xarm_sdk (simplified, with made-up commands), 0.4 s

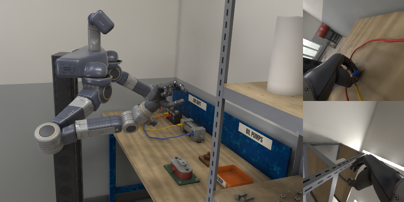R 422 -417 468, 79 -59 19, 17 50 85, 26, tips 15 27 124, 24 68 125, 7 68 125, -10 40 66, -21 39 60. L 278 591 18, 0 -16 -99, 100 2 0, 11, tips 15 -32 124, 23 -58 125, 7 -58 125, -10 -40 66, -21 -39 59. Base. Camera 310 -1461 745, 0 96 -28, 100 1 3
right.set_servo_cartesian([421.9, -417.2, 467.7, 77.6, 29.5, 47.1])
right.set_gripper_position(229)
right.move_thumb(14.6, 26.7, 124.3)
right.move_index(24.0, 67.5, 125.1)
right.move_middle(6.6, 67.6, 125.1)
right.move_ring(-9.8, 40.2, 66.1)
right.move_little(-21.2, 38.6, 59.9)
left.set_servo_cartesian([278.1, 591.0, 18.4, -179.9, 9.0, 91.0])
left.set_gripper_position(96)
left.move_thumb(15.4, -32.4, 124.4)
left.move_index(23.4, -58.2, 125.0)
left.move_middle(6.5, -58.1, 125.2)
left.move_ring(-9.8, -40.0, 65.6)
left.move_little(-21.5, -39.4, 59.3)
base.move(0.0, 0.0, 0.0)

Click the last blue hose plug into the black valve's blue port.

right.set_servo_cartesian([421.8, -417.1, 467.7, 77.6, 29.5, 47.1])
right.set_gripper_position(227)
right.move_thumb(14.9, 27.5, 124.3)
right.move_middle(6.5, 67.0, 125.1)
right.move_ring(-9.9, 40.2, 65.7)
right.move_little(-20.9, 38.6, 60.0)
left.set_servo_cartesian([278.1, 591.2, 24.3, -179.8, 8.5, 91.0])
left.set_gripper_position(0)
left.move_thumb(23.2, -82.4, 91.7)
left.move_index(18.8, -32.9, 111.9)
left.move_middle(4.8, -34.3, 109.8)
left.move_ring(-9.8, -40.0, 61.3)
left.move_little(-20.6, -39.9, 55.2)
